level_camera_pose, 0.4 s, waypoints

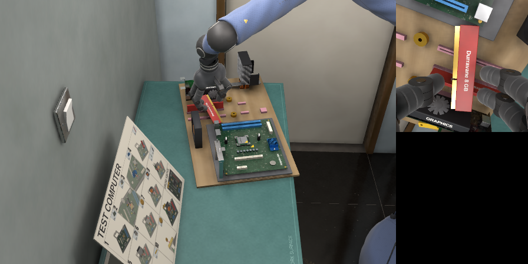R 15 1054 1342, 2 98 22, -92 11 -39, 42, tips 0 -33 176, 15 31 178, -15 31 178. Base. Camera 1939, -2 67 74, 100 3 0
R504764586502598522408511461042t500500500i500500500m500500500 B500500500

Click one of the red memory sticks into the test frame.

R504767586502598522409511461043i500502500m500502500
